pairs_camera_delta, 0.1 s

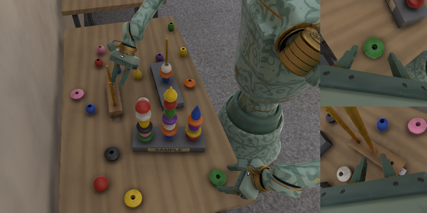R -173 -101 1030, -34 91 26, -84 -41 35, 34. L 214 232 817, -53 22 82, 54 -65 53, 74. Base. Camera 826, 0 -62 -78

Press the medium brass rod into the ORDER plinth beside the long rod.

R: position x=-1 y=+0 z=-1 rotation rx=+0.0 ry=-0.2 rz=+0.2 | L: position x=+0 y=+0 z=+0 | base forward=+0 left=+0 turn_left=+0.0
